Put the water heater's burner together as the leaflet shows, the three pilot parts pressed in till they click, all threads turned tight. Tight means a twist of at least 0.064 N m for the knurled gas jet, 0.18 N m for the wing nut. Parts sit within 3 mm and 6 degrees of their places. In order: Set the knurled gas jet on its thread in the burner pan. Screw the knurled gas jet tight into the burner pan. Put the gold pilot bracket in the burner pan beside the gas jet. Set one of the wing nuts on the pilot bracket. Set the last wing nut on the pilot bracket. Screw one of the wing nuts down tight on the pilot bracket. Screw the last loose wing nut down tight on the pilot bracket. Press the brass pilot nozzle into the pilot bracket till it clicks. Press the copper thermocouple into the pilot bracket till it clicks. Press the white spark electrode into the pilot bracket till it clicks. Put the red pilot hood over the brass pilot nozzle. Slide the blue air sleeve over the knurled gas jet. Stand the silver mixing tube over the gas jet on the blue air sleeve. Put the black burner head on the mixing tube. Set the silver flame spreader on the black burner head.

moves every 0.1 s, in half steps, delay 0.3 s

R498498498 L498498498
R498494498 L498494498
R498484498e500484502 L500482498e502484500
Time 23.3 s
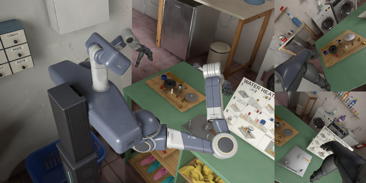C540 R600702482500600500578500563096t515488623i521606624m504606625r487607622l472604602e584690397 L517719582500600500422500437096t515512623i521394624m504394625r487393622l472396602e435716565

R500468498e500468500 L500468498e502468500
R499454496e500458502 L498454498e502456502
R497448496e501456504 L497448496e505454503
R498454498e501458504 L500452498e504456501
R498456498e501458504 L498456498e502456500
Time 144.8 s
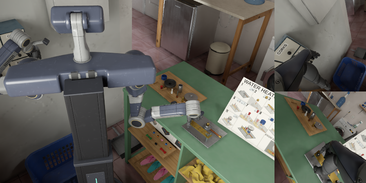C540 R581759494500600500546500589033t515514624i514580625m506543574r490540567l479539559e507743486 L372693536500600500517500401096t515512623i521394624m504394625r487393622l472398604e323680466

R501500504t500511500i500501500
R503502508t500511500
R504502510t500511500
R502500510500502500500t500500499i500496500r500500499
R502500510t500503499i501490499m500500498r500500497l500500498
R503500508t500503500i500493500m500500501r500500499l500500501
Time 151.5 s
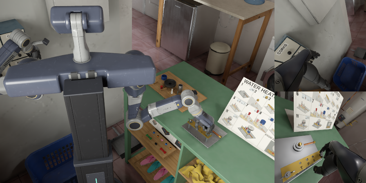C540 R595757478499600500596501473032t515514625i515579625m507544575r490541566l478539559e502743483 L371693536500600500517500401096t515512623i521394624m504394625r487393622l472398604e324680466

R507500481
R500500478500498500500
R494500477i499503500
R490500477i499504500
R486500480500500500500
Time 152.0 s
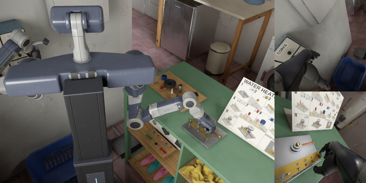C540 R597758476499600500597501475031t515514625i516577625m507544575r490541566l478539559e503743484 L371693536500600500517500401096t515512623i521394624m504394625r487393622l472398604e323680466

R481500485500498500500
R480500491
R482500499500498500500i498497500
R482500503i499495500
R485500507500498500500i499494500
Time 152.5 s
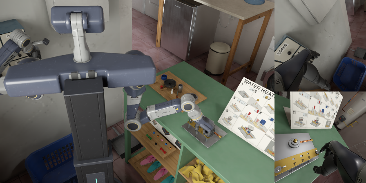C540 R593758472500600500597500476034t515514625i515584625m507544575r490541566l478539559e500743480 L372693536500600500517500401096t515512623i521394624m504394625r487393622l472398604e324680466

R488500512i500493500
R492500515500498500500i501492500
R497500517500496500500i502492500
R503500518i502493500
R509500517i502495500
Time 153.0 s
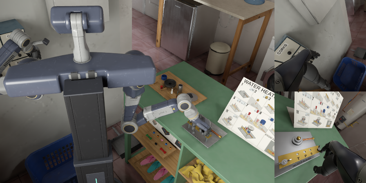C540 R590758474500600500598500478033t515514625i513582625m507544575r490541566l478539559e496743477 L372693536500600500517500401096t515512623i521394624m504394625r487393622l472398604e324680466

R513500516500496500500i502497500
R516500513i502499500
R519500507i501502500
R520502499502498502500i501504500
R521502492502496500500i500506500
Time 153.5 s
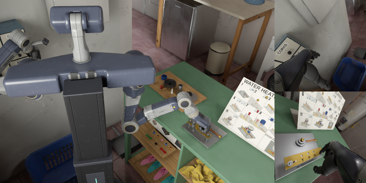C540 R591758478500600500598500480029t515514625i515573625m507544575r490541566l478539559e498743478 L371693536500600500517500401096t515512623i521394624m504394625r487393622l472398604e323680466

R518502489i500507501
R516502485500498500500i500508501
R511502482i499509501
R507502479500498500500i499508500
R502500475
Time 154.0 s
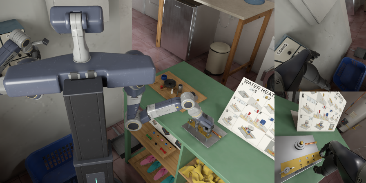C540 R596758477500600500599500483030t515515625i516575625m507544575r490541566l478539559e502743483 L371693536500600500517500401096t515512623i521394624m504394625r487393622l472398604e323680466

R496500476i498505500
R490500479498498500500i498503500
R487500482
R484500487500498502500i499497499
R481500493i500495499
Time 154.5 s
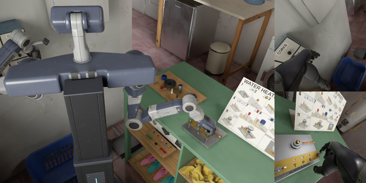C540 R596758473500600500599500485035t515515625i515585626m507544575r490541566l478539559e502743483 L372693536500600500517500401096t515512623i521394624m504394625r487393622l472398604e324680466

R481500497500498500500i500493500
R482500503i500493500
R485500507500498500500i500492500
R488500512i501492500
R490500516502498500500i501492500
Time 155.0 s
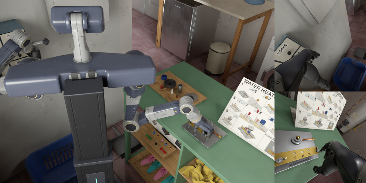C540 R591758471500600500599500487035t515514625i514584625m507544575r490541566l478539559e498743479 L372693536500600500517500401096t515512623i521394624m504394625r487393622l472398604e324680466

R497500517i502492500
R501500518500496500500
R507500519
R513500516i501499500
R516500511500496500500i501501500
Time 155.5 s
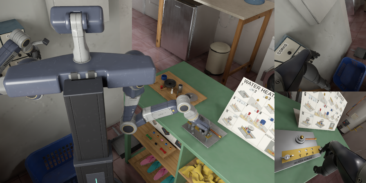C540 R589758474500600500599500488031t515514625i514577625m507544575r490541566l478539559e495743476 L371693536500600500517500401096t515512623i521394624m504394625r487393622l472398604e324680466

R519502507i501503500
R520502501i500505501
R519502495500498502500i500506501
R518502489i500507501
R516502485502498500500i500508500
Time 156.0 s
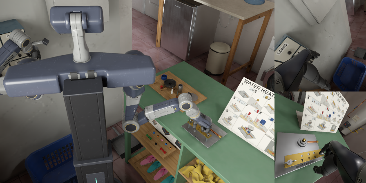C540 R593758478500600500600500490029t515515625i516573625m507544575r490541566l478539559e498743479 L371693536500600500517500401096t515512623i521394624m504394625r487393622l472398604e323680466

R511502482500498500500
R509500478500498500500i499508500
R502500477500498500500
R496500478i498505500
R495500485
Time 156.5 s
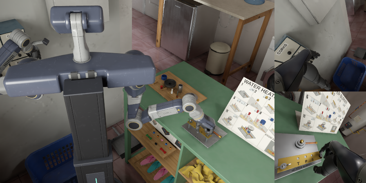C540 R596758476500600500600500493032t515515625i516579625m507544575r490541566l478539559e503743483 L371693536500600500517500401096t515512623i521394624m504394625r487393622l472398604e323680466

R498500490500500500500i498501500
Ri498499500
Ri499497500
Ri499496499
Ri500495499
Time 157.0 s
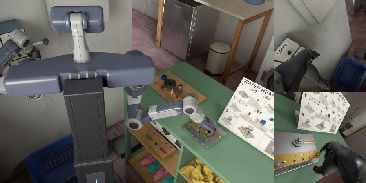C540 R596758473500600500600500494035t515514625i515584626m507544575r490541566l478539559e503743483 L371693536500600500517500401096t515512623i521394624m504394625r487393622l472398604e324680466

Ri500495499
R497500496i500495500
R494500491500498500500
R489500486500494500500i500495500
R486500486500492500500
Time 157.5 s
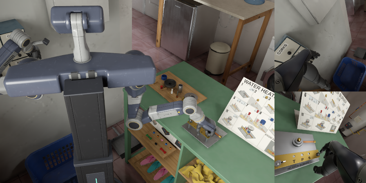C540 R596758472500600500600500494033t515514625i514582625m507544575r490541566l478539559e503743483 L372693536500600500517500401096t515512623i521394624m504394625r487393622l472398604e324680466

R484500489500492500500i500495500
R483500493500494500500i501495500
R482500499502494500500i501494500
R485500505502492500500
R487498508500492500500
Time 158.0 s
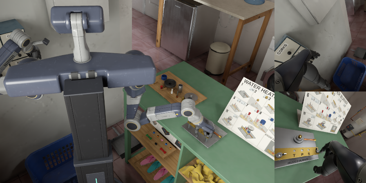C540 R593758470500600500600500500033t515514625i514581625m507544575r490541566l478539559e501743482 L372693536500600500517500401096t515512623i521394624m504394625r487393622l472398604e324680466

R490498512500492500500i501495500
R494500515500492500500
R501500516500492500500
R505500515500492500500i501499500
R508502513500492502500i501501500
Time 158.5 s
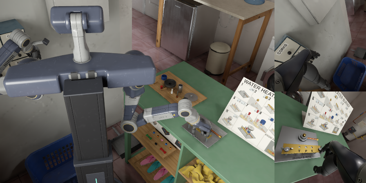C540 R589758472500600500600500506031t515514625i515577625m507544575r490541566l478539559e497743478 L371693536500600500517500401096t515512623i521394624m504394625r487393622l472398604e324680466

R512502512500492502500
R517502507502492500500i501504501
R519502503502492500500i500505501
R520502497500494500500i500506501
R519500493500494500500i500506500
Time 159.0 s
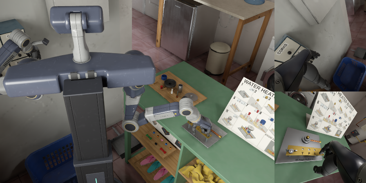C540 R591758476500600500599500513029t515515625i515574625m507544575r490541566l478539559e499743480 L371693536500600500517500401096t515512623i521394624m504394625r487393622l472398604e323680466

R518500487500492500500i500507500
R515500483500492500500
R513500480500494500500i499506500
R509502478500494500500
R502500477500494500500
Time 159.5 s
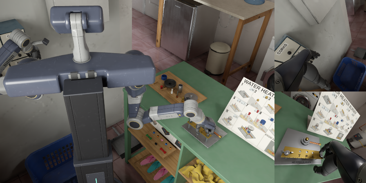C540 R596758474500600500598500521032t515515625i516579626m507544575r490541566l478539559e506743485 L371693536500600500517500401096t515512623i521394624m504394625r487393622l472398604e323680466

R498500476500494500500i498502499
R494500477500494500500
R490500479500494500500i498499499
R485500484500494500500i498497500
R482500489500494500500i499495500
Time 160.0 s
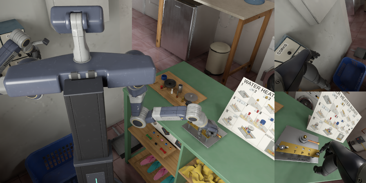C540 R596758469500600500596500528034t515515625i515584625m507544575r490541566l478539559e510742486 L372693536500600500517500401096t515512623i521394624m504394625r487393622l472398604e323680466

R483500493500492500500i500494500
R484500499500492500500i500492500
R484502503500494502500i501492500
R485502507500494502500i501491501
R490500512500492500500i502492500
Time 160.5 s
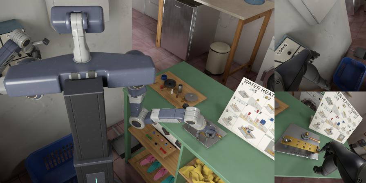C540 R593758467500600500594500534035t515514625i513585625m507544575r490541566l478539559e509743485 L372693536500600500517500401096t515512623i521394624m504394625r487393622l472398604e324680466

R494500515500492500500i502493500
R499500516500492500500i502496500
R503500518500490500500i502498500
R509500517500490500500i502501500
R513500514502492500500i501503501
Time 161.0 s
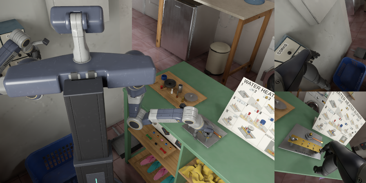C540 R590759470500600500592500540030t515514625i514575625m507544574r490541566l478539559e506743484 L371693536500600500517500401096t515512623i521394624m504394625r487393622l472398604e324680466

R515502508502492502500i501505501
R519502503500492500500i500506501
R520502499500494500500i500507500
R521500494500494500500i499508500
R518500489500492500500i499508500
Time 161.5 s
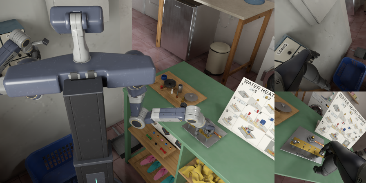C540 R593759473500600500588500547029t515515625i516574626m507544575r490541566l478539559e510742486 L371693536500600500517500401096t515512623i521394624m504394625r487393622l472398604e323680466

R516500485500492500500i499507500
R513500482500494500500
R509500480500494500500
R505500483
Ri498501500
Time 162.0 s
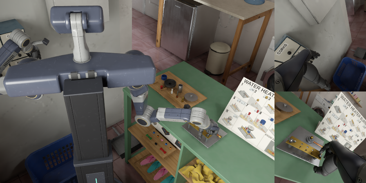C540 R597759472500600500585500553032t515515625i516580626m507544575r490541566l478539559e517741488 L371693536500600500517500401096t515512623i521394624m504394625r487393622l472398604e323680466

hold
Ri498498499
Ri499497499
R500500498t500504500i499502500
R504500501500496500500t500512500i500502500
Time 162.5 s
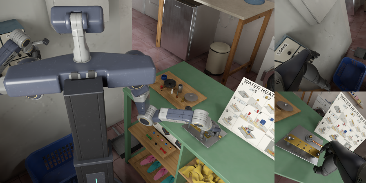C540 R598759470500600500584500555034t515514625i515584626m507544575r490541566l478539559e520740488 L371693536500600500517500401096t515512623i521394624m504394625r487393622l472398604e324680466

R507500507500492500500
R510502509500490500500t500511500i501500500
R510502509500490500500t501501499i501497500
R509500507500492500500t501503499i501492500m500500498r500500498l501500499
R507500505t500502500i500496500m499500500r500499500l501500500
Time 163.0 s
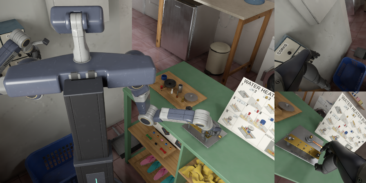C540 R599759471500600500581500559024t515526625i515585625m507544575r490541566l478539559e522740488 L372693536500600500517500401096t515512623i521394624m504394625r487393622l472398604e324680466

R505500505500498500500t500502500i500491500
R505500505t500501500i500488500m500500501r500500501
R505500503t500503500i500488500l500500501
R504500501i500488500
Ri500495500
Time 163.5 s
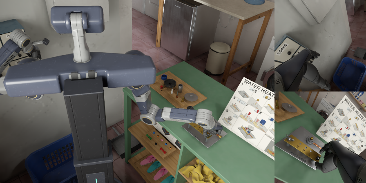C540 R601759473500600500578500562016t515529624i515575625m506544574r490540566l479539559e523739489 L372693536500600500517500401096t515512623i521394624m504394625r487393622l472398604e324680466

R500500500500504500500t500502500i500495500
R500500498500530500500
R500500498500556500500t500506498i501493498m500500498r500500498l500500498
R500498498500568500500t500501500i500498500m499500500r499500500l500499500
R500498498500570500500t500504499i500495499m500500499r500500499l500500499
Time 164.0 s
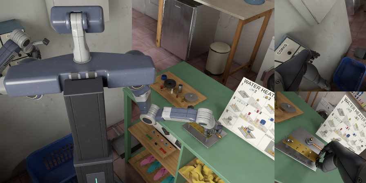C540 R601759473500600500584500555007t516532624i515563625m506544574r490540566l479539560e521740489 L372693536500600500517500401096t515512623i521394624m504394625r487393622l472398604e323680466

R500498498500570498500t501504499m500500497r500500497l500500497
R500500498500570498500t501503499i500497499l501500497
R502500498500570500500m500500497r500500497l501500497
R502498498500570500500m500500497r500501498l500501498
R500500498500572500500
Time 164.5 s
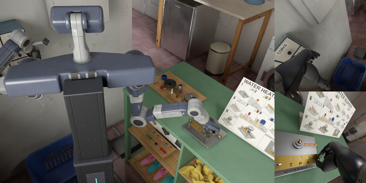C540 R601759473500600500600500493003t514534624i516560625m506544571r490540563l479539557e508742487 L371693536500600500517500401096t515512623i521394624m504394625r487393622l472398604e323680466

R499500496500572500500
R499500496500570500500
R499500496500570500500
R499498496500572500500
R497498496500572502500t504505499i500497499r500500499
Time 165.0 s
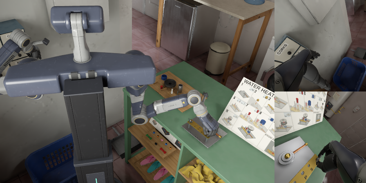C540 R601759474500600500574500433004t512533624i516560625m506544568r490541561l478540555e510741493 L372693536500600500517500401096t515512623i521394624m504394625r487393622l472398604e324680466

R497500496500570502500i500496499m500500499
R497498496498566500500t506506499m500500498r500501498l500500499
R495498497498542500500t507507499i500495498l500501498
R495498497500516500500m500500498r499501498
Ri499495499
